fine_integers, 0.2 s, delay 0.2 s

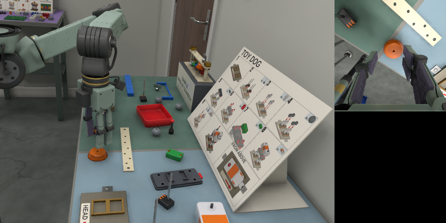R 434 -287 63, 0 1 -100, 37 -93 -1, 49. Base. Camera 276 -950 497, 42 78 -46, 90 -43 10
43386,-28677,6266,-30738,-5961,-80,4944,0,0,0

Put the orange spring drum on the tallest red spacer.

43301,-29400,5466,-30898,-5683,-96,4944,10,-27,0
